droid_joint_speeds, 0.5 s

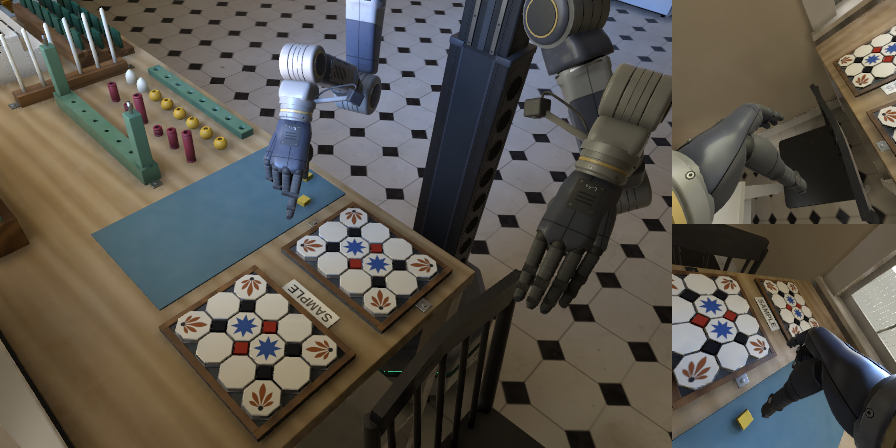R joints -30 16 12 107 7 -86 -15, 453 -28 94, 0 0 -100, 82 57 0, 72, tips 15 -13 123, 15 105 124, 6 44 74, -10 40 66, -22 39 60. L joints 73 45 -39 112 42 -104 4, 422 420 231, 0 0 -100, -98 -19 0, 96, tips 15 12 123, 21 -106 124, 4 -106 125, -13 -107 122, -28 -104 102. Torso joints 603. Base. Camera 952 539 741, -53 -49 -69, -71 71 4

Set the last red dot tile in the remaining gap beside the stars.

[0.00, 0.25, 0.10, 0.24, -0.02, -0.49, -0.06, 0.25, 0.000, 0.000, 0.000, 0.000, 0.000, 0.000, 0.000, 0.000, 0.000, 0.000, 0.000, 0.000, 0.000, 0.000, 0.000, 0.00, 0.00, 0.00, 0.00, 0.00, 0.00, 0.00, 0.00, 0.000, 0.000, 0.000, 0.000, 0.000, 0.000, 0.000, 0.000, 0.000, 0.000, 0.000, 0.000, 0.000, 0.000, 0.000, 0.000, 0.000, 0.000, 0.000]
